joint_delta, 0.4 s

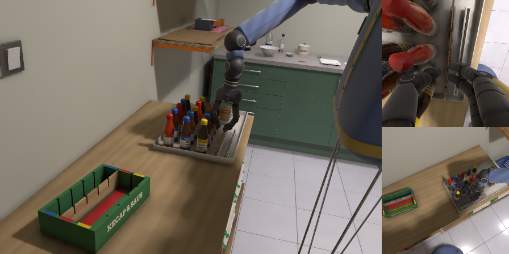R joints 96 71 -129 120 -56 -17 -50, 550 -468 103, 8 0 -100, -99 -7 -8, 12, tips 0 -18 176, 15 16 178, -15 16 178. Torso joints 922. Base. Camera 288 879 663, 26 -88 -39, -95 -31 7

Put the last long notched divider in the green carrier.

R442508555494493486494501t500500500i500500499m500500499
